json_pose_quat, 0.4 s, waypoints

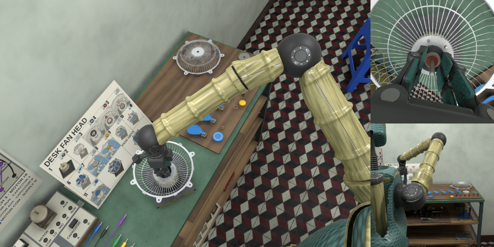R 706 84 137, 0 0 -100, 67 -74 0, 29. Base. Camera 247 274 1201, 43 -30 -85, -71 -70 -11
{"arm": {"position": [0.706, 0.084, 0.137], "rotation": [0.002, -0.933, -0.359, 0.001], "gripper": 0.029}, "base": [0.000, 0.000, 0.000]}

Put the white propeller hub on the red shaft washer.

{"arm": {"position": [0.708, 0.074, 0.185], "rotation": [-0.002, -0.939, -0.343, -0.001]}}
